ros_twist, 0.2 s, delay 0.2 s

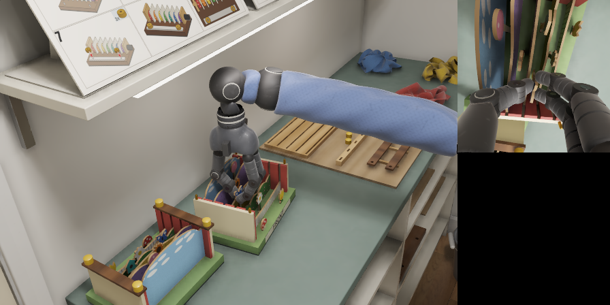R 823 -697 924, -1 5 -100, -85 53 4, 0, tips 0 -11 176, 15 11 177, -15 9 177. Base. Camera 970 212 1595, -12 -84 -52, -98 19 -7

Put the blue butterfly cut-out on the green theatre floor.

twist: {linear: {x: -0.005, y: -0.001, z: -0.004}, angular: {x: 0.02, y: -0.03, z: 0.12}}
gripper: {position: 0.000}
thumb: {thumb_x: 0.000, thumb_y: 0.000, thumb_z: 0.000}
index: {index_x: 0.000, index_y: 0.000, index_z: 0.000}
middle: {middle_x: 0.000, middle_y: 0.000, middle_z: 0.000}
cmd_vel: {linear: {x: 0.000, y: 0.000}, angular: {z: 0.00}}
